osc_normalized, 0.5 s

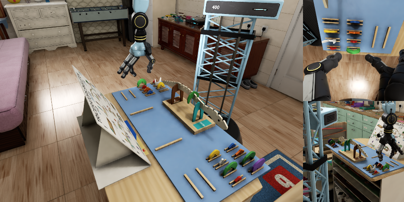R 421 -370 900, -1 0 -100, 82 -57 -1, 68, tips 0 -47 176, 30 125 157, 0 45 178, -30 125 157. Base. Camera 1263 129 1348, -74 -38 -56, -46 89 -1

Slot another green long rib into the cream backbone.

[-0.013, -0.021, -0.116, 0.010, -0.015, 0.002, 0.09, 0.000, 0.000, 0.000, 0.000, 0.000, 0.000, 0.000, 0.000, 0.000, 0.000, 0.000, 0.000, 0.000, 0.000, 0.000]
